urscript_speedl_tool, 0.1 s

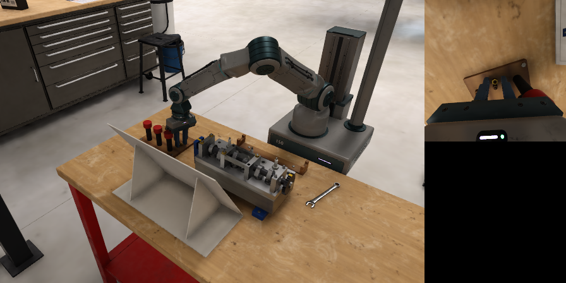R -128 756 1052, -4 100 -4, -77 -6 -63, 26. Base. Camera 783, 0 58 81, 100 0 0

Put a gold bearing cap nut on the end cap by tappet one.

speedl(in_tool([0.000, -0.004, 0.002, 0.00, 0.00, 0.00]), a=5)
rq_move(254)
set_base([0.000, 0.000, 0.00])
